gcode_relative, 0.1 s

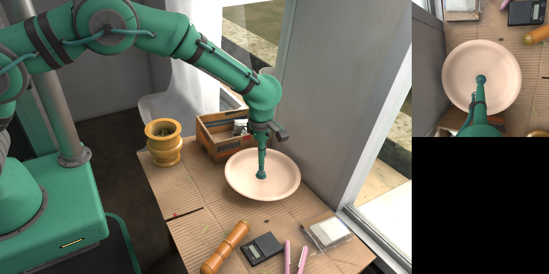R 157 663 46, 2 13 -99, 15 -98 -13, 0. Camera 647 217 704, -70 36 -62, 45 89 0

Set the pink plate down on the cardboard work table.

G91 G1 X2.0 Y-15.2 Z3.4
